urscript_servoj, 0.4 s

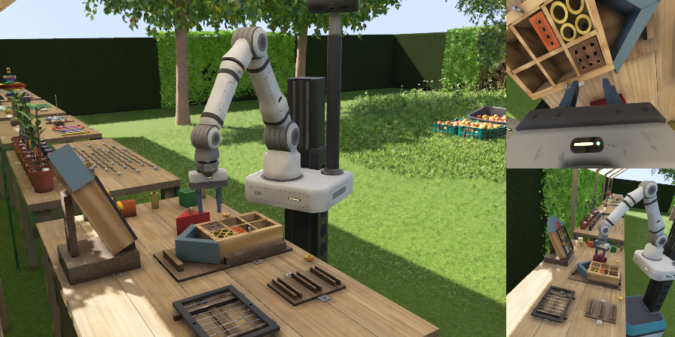R joints -1 26 115 0 39 -44, 528 12 117, -1 0 -100, 71 -70 -1, 45. Torso joints 496. Base. Camera 1599 877 594, -81 -53 -25, -54 84 -2
servoj([-0.0256, 0.4618, 2.0130, 0.0012, 0.6766, -0.7715])
rq_move(150)
set_torso([0.496])
set_base([0.000, 0.000, 0.0000])

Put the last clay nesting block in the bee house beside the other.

servoj([0.2319, 0.4581, 2.0165, -0.0057, 0.6816, -0.6061])
set_base([0.000, 0.000, -0.0006])
